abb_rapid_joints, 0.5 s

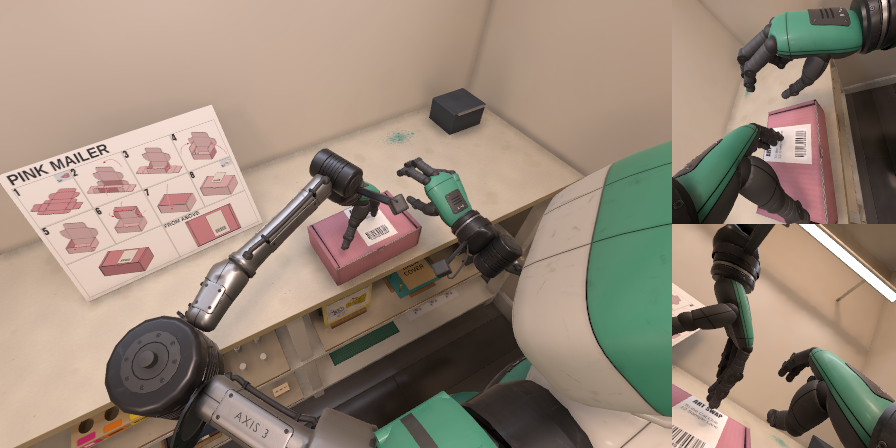R joints 23 30 -40 139 -45 -54 59, 526 -71 162, 88 8 -47, 47 4 88, 49, tips 15 15 125, 24 79 126, 6 79 126, -10 41 66, -21 39 60. L joints 109 44 -87 109 88 -67 9, 514 53 115, -3 16 -99, -54 83 15, 96, tips 15 12 123, 21 -106 124, 3 -107 126, -12 -106 122, -28 -104 102. Torso joints 149. Base. Camera 121 274 678, 58 -25 -77, -45 -89 -5
T_ROB_R: MoveAbsJ [22.7,30.2,-39.6,138.5,-45.2,-54.4,59.1], vmax, fine, tool0;
T_ROB_R: g_MoveTo 49.1;
T_ROB_R: Set_thumb [14.9,15.0,124.8];
T_ROB_R: Set_index [23.7,79.1,125.7];
T_ROB_R: Set_middle [5.9,79.2,125.9];
T_ROB_R: Set_ring [-9.6,40.7,65.8];
T_ROB_R: Set_little [-20.9,39.3,59.8];
T_ROB_L: MoveAbsJ [109.2,43.5,-87.2,108.6,87.5,-67.3,8.5], vmax, fine, tool0;
T_ROB_L: g_MoveTo 96.0;
T_ROB_L: Set_thumb [15.2,12.1,123.0];
T_ROB_L: Set_index [21.2,-105.8,124.2];
T_ROB_L: Set_middle [3.3,-106.5,125.8];
T_ROB_L: Set_ring [-12.2,-106.5,121.8];
T_ROB_L: Set_little [-28.3,-104.4,102.2];
Set_torso [149.3];
Set_base [0.0,0.0,0.0];

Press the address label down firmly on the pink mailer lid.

T_ROB_R: MoveAbsJ [31.3,37.1,-29.0,131.4,-27.4,-48.2,58.8], vmax, fine, tool0;
T_ROB_R: g_MoveTo 96.0;
T_ROB_R: Set_thumb [14.9,-12.4,123.0];
T_ROB_R: Set_index [23.8,105.5,123.9];
T_ROB_R: Set_middle [6.0,106.3,125.0];
T_ROB_R: Set_ring [-9.6,40.7,65.4];
T_ROB_R: Set_little [-20.7,39.3,59.9];
T_ROB_L: MoveAbsJ [108.8,46.4,-88.0,117.0,84.9,-67.1,14.0], vmax, fine, tool0;
T_ROB_L: Set_thumb [15.3,12.2,123.6];
T_ROB_L: Set_index [21.4,-106.5,123.9];
T_ROB_L: Set_middle [3.9,-106.3,126.0];
T_ROB_L: Set_ring [-12.1,-106.3,121.7];
T_ROB_L: Set_little [-28.2,-104.6,102.2];
Set_base [0.1,0.0,0.0];
